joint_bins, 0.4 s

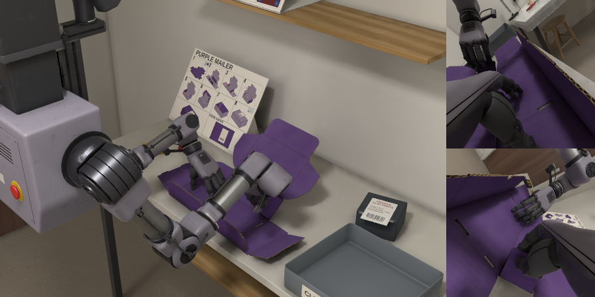R joints 25 -5 90 34 -88 -89, 600 -124 818, 44 4 -90, 1 100 5, 3, tips 14 48 121, 22 61 125, 5 73 122, -13 70 122, -33 72 110. L joints 34 -8 71 32 -100 -80, 562 95 776, 2 -2 -100, 2 100 -2, 94, tips 14 8 124, 25 -101 125, 5 -103 125, -16 -101 122, -39 -97 106. Torso joints 560. Base. Camera -499 -1139 1872, 59 64 -50, 73 -69 -2

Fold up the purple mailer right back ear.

121 127 127 128 135 125 0 128 128 128 128 128 128 128 128 128 128 128 128 128 128 128 129 128 127 128 128 128 211 129 128 128 128 128 128 128 129 128 128 128 128 128 128 128 128 128 128 128
